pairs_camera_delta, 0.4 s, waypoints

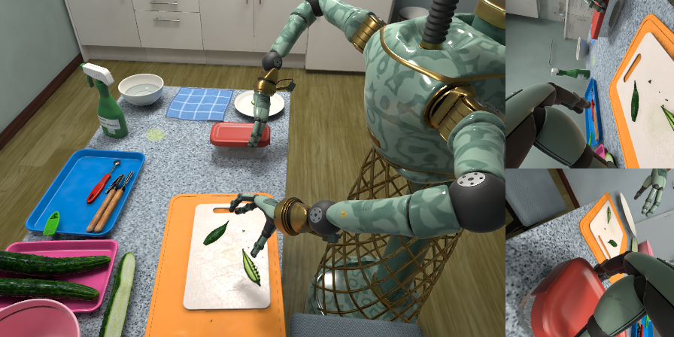R 5 -98 1087, -30 71 64, -8 65 -76, 81, tips 9 -18 100, 18 90 104, 4 88 105. L -15 119 750, -59 64 49, 36 75 -55, 81, tips 13 12 103, 18 -87 105, 3 -90 105. Camera 1466, 0 -75 -67

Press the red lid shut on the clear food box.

R: position x=+1 y=-1 z=+5 rotation rx=-0.1 ry=+0.0 rz=+0.0 grip=-2 thumb thumb_x=+2 thumb_y=+15 thumb_z=+4 index index_x=+0 index_y=-18 index_z=+4 middle middle_x=+0 middle_y=-12 middle_z=+1 | L: position x=+0 y=+1 z=+0 rotation rx=+0.0 ry=+0.0 rz=-0.1 thumb thumb_x=+0 thumb_y=+1 thumb_z=-1 index index_x=+0 index_y=-3 index_z=-1 middle middle_x=+0 middle_y=-1 middle_z=+0
